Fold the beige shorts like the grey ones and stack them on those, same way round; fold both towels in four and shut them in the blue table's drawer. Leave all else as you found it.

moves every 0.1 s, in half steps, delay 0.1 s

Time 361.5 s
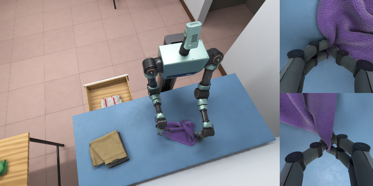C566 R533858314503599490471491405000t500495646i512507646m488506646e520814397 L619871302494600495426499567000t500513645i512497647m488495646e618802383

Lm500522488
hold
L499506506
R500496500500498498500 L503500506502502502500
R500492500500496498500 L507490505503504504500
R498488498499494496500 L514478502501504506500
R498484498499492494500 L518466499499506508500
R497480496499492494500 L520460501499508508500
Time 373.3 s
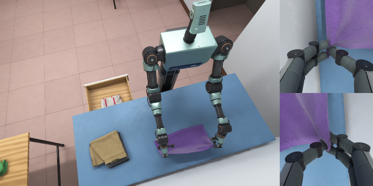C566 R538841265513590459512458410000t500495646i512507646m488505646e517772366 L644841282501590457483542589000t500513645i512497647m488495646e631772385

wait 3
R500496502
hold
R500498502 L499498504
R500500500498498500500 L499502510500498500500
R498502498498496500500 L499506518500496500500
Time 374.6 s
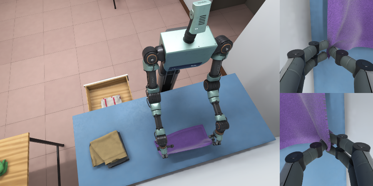C566 R537843263515590459517457411000t500495646i512507646m488505646e516771364 L643844288503590456478543587000t500513645i512497647m488495646e630776392

R497508507498492500500 L494506541496492501500
R495506511496494501500 L492504542496494501500
R494506517496494499500 L492504542496494501500
R493504521498494498500 L492500542498494500500
R491504523498494498500 L490502542498494500500
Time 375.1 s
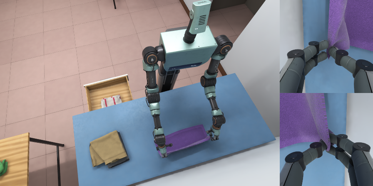C566 R536846265519589458522454414000t500495646i512507646m488505646e514772366 L641846298506589454472545585000t500513645i512497647m488495646e626781403

R491506523496494501500 L490504542496494501500
R490510526 L490506540496496499500
R490512526496498499500 L489510538496496499500
R490514530 L489512536496496501500
R488516532498498498500 L491514534496498501500
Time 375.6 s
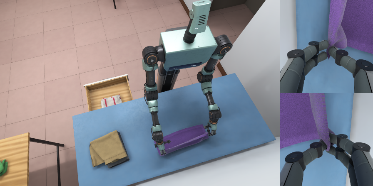C566 R534848270521588456525452416000t500495646i512507646m488505646e511776372 L639848308508587452469548582000t500513645i512497647m488495647e622783414

R490514528496498499500 L492514529496498501500
R490514526 L494514525
R495508519 L496510517498500500500
L499504508
hold
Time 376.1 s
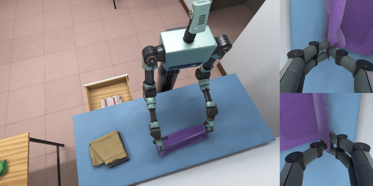C566 R531852277522586455525450417000t500495646i512507646m488505646e509779379 L636851314508586450467550580000t500513645i512497647m488495647e620784421

R500498500
hold
hold
R497500507 L499500508
R496504513 L498504512
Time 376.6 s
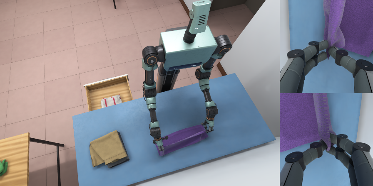C566 R531853277522586455525450417000t500495646i512507646m488505646e509779380 L636852315508586450467550580000t500513645i512497647m488495647e620784421

R495508519 L497506519
R493510523 L495508521498500500500
R494514525 L493512523498500502500
R493516523 L494516525
R493516523 L496516525
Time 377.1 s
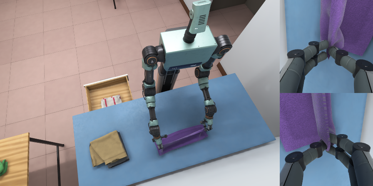C566 R530855281522586455525450417000t500495646i512507646m488505646e508781383 L635854319507586449467550580000t500513645i512497647m488495647e619784425

R491516523 L496516525
R493516523 L495518523
R493518523500498500500 L495518521
R493516521 L495520521
R493518521 L495522521
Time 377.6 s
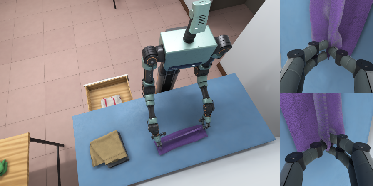C566 R528861287522586455526450417000t500495646i512507646m488505646e506782388 L634859325507586449467550580000t500513645i512497647m488495647e618784430

R495518519 L497522519
R494516517 L496520517
R496512513 L498516514
R495508511 L498512512
R497504507
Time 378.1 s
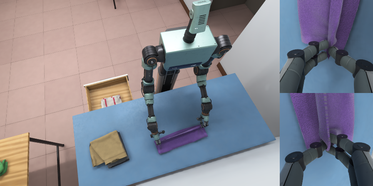C566 R527865291522586455526450417000t500495646i512507646m488505646e505782390 L632865329507586449467550580000t500513645i512497647m488495647e618784431

hold
R500498502
hold
Rt500527482i500480490m500480489 L502498502500500502500t500474485m500521488
R498498502502500500500t500516489i500489494m500489493 Lt500483491i500512492m500512493
R499498504504500501500t500494498i500507499m500508499 L501500504504500501500t500501498i500492498m500492499
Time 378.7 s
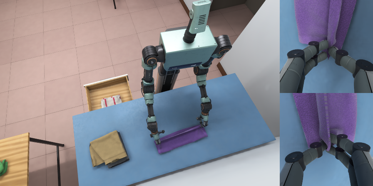C566 R527866292522586455526450417000t500495646i512507646m488505646e505782390 L632865329507586450466550580000t500513645i512497647m488495647e618784431

R499498504507500503500t500478500i500519501m500521501 L499500506506500501500t500515501i500481499m500479500
R499500504507500503500t500474501i500522502m500524502 L499500506508502503500t500518501i500477500m500478500
R499500506508500503500m500519501 L499500506511502505500i500480501
R499500508508500503500t500492500i500507500m500508500 L499500506513502504500t500506500i500490500m500493500
R499500508510498503500t500499500i500501500m500501500 L499500508513500504500
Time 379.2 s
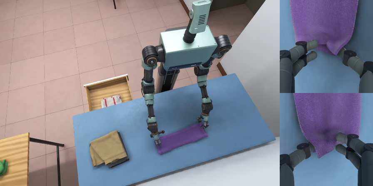C566 R526866293520590460527456414040t500471645i512528647m488528647e506782388 L632866330504590456466543584039t500529645i512473647m488472646e619784429

R497500510510498503500m500499500 L497500510513500504500
R495500511510500503500 L497500510511502505500
R496500513511500505500 L497500510511502505500
R497500510509500505500 L497500510513502504500
R498498512508498503500 L497500510513502504500
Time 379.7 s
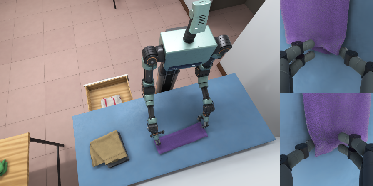C566 R525867295518593469529465411040t500471645i512528647m488528647e506781386 L631867333500594465465532588041t500530645i512472646m488472646e621784427

R498500512508498503500 L497500510513502504500
R496500513508500503500 L498500512511502505500
R496500515508500503500 L498500512510502503500
R496498517508500503500 L498500514510500503500
R496498513507500503500 L495498511508500503500
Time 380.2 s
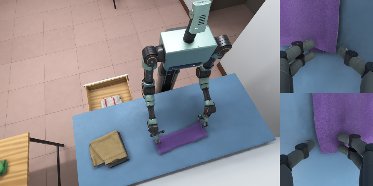C566 R524867298516596476530472409040t500471645i512528647m488528647e507781386 L631867335496597475466523591041t500530645i512472646m488472646e622784425

R497498510504500501500 L497498508507500503500
R499498506
hold
hold
R501484504t500504500i500495500m500495500 L500484500502494498500t500505500i500495500m500495500
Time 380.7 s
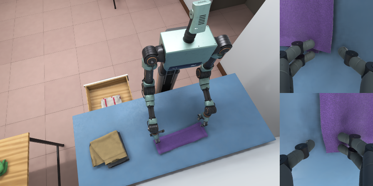C566 R524867300514597479530475408040t500471645i512528647m488528647e506781386 L630867337495598480465517592041t500530645i512472646m488472646e622784424

R499470506t500510500 L502472498504488497500t500513500i500487500m500486500
R497460508t500505500i500495500m500495500 L499464496506480497500t500514500i500486500m500486500
R495458511t500505500i500495500m500495500 L501464496508474499500
R496458513502502500500t500503500i500495500m500495500 L501472494506468499500t500504500
R496462513502504500500t500504499i500497499m500497499 L503484492504466501500
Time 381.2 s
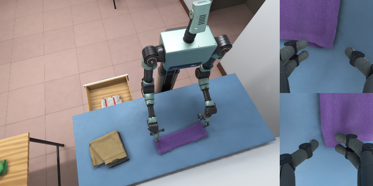C566 R523860301514597479530475408027t500478645i512522647m488522647e505782390 L630861336498599483454514588067t500543645i512459646m488459647e620784422

R496466513502504500500t500511496i500492497m500492497 L503492492505464503500
R496468515500504500500t500503499i500497499m500497499 L503492492505464503500
R496470517500504500500t500506498i500495499m500495499 L503492493502464502500
R496470517502504500500t500495503i500503502m500502502 L503492492502464502500
R496470517502504500500t500495502 L501494492503464504500
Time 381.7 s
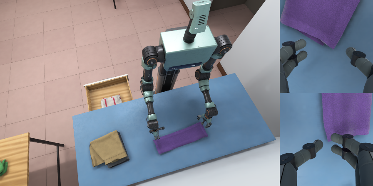C566 R522851305514597479527476407011t500486643i512515645m488515645e503783395 L631858333502599487427510567070t500544645i512457646m488457646e619784418

R496472517502504500500i500503501 L503494492505464503500
R494476517500504500500 L503494492504466501500
R495476519500504500500 L503494492502464502500
R495478519500504500500 L503494492503464504500
R495478519502504500500 L503494493503464504500
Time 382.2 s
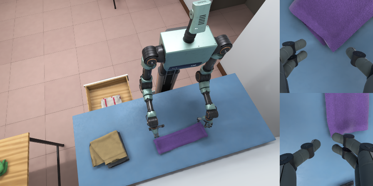C566 R521845308513597479524477406020t500481645i512518646m488518647e501784399 L632857331503599490410507544070t500544645i512457646m488457646e620783414

R495480521502504500500 L505494491504464501500
R495480519502504500500 L505496489502464502500
R495484519500504500500 L503496490503466504500
R495484521500506500500 L503498492503464504500
R495486523 L503496492504466501500
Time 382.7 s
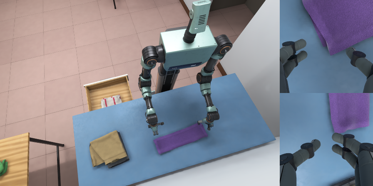C566 R519841313512597480520478405020t500481645i512518646m488518647e499784403 L633857328503600494401503513070t500544645i512457646m488457646e621782409

R493488523502504500500 L505496491504466501500
R493490523502504500500 L505496489503466504500
R493492523502504500500 L505498489503464504500
R493494523500504500500 L503498490502466502500
R495494521500504500500 L503498492502470502500
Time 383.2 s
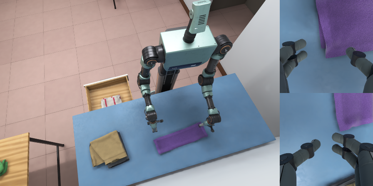C566 R518838318512597481516479404020t500481645i512518646m488518647e496784408 L634856325502600498402501482070t500544645i512457646m488457646e623781404

R497496519 L503498493502476502500
R496498515500502500500 L503498495502482502500
L502498500500490502500
hold
hold
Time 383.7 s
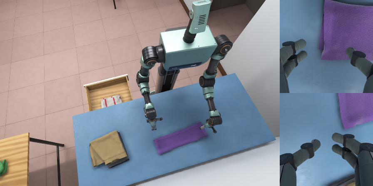C566 R517838322511597480514479403020t500481645i512518646m488518647e495783412 L634856324500600500407500462070t500544645i512457646m488457646e624780401

hold
B501497500
B503487499
B507473497
B510459495
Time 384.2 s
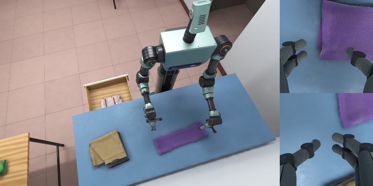C566 R515837321511597480514479403020t500481645i512518646m488518647e493783411 L633856323499600499407499463070t500544645i512457646m488457646e623780400

B513449494
B514442494
B516437494
B515438494
R505496505 B514442494
